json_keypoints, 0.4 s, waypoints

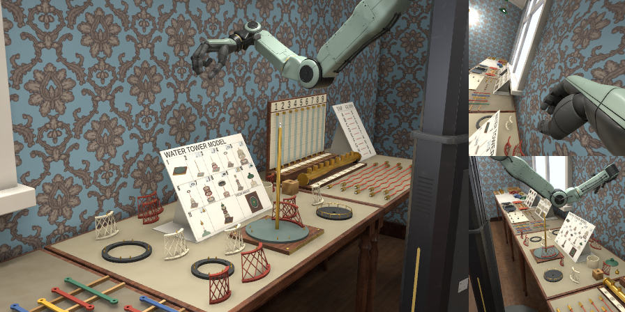R 679 266 1253, -16 49 -85, 32 85 43, 24, tips 19 35 149, 30 77 150, 8 78 150, -13 48 80. Base. Camera -799 1231 1348, 78 -58 -22, -59 -80 1
{"arm": {"points": [698.4, 206.3, 1355.3, 672.5, 247.2, 1243.4, 686.2, 284.1, 1262.2], "thumb": [19.2, 34.8, 148.8], "index": [30.3, 77.1, 150.3], "middle": [8.2, 77.8, 149.7], "ring": [-13.3, 48.1, 80.0]}, "base": [0.0, 0.0, 0.000]}

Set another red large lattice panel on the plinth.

{"arm": {"points": [698.9, 206.5, 1259.2, 672.9, 247.4, 1147.2, 686.7, 284.4, 1166.1], "thumb": [19.2, 34.6, 148.8], "middle": [8.2, 77.4, 150.4], "ring": [-13.2, 48.1, 80.1]}}
